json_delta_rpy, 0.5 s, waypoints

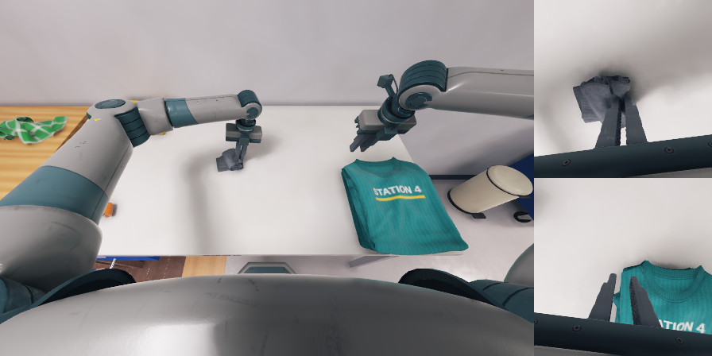R 536 -310 974, 25 0 -97, 1 -100 1, 24. L 610 118 826, -3 24 -97, 14 -96 -24, 8. Base. Head 0 57. Camera 125 -2 1426, 54 0 -84, 0 -100 0

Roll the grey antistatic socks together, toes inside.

{"right": {"position": {"x": 0.3, "y": 0.7, "z": 0.2}, "rotation": {"roll": -0.1, "pitch": 0.0, "yaw": 0.0}}, "left": {"position": {"x": -0.5, "y": 5.0, "z": -0.7}, "rotation": {"roll": -0.2, "pitch": 0.1, "yaw": 0.2}, "grip": 0.05}, "base": {"forward": 0.0, "left": -0.3, "turn_left": 0.0}, "head": {"pan": -0.9, "tilt": -0.5}}
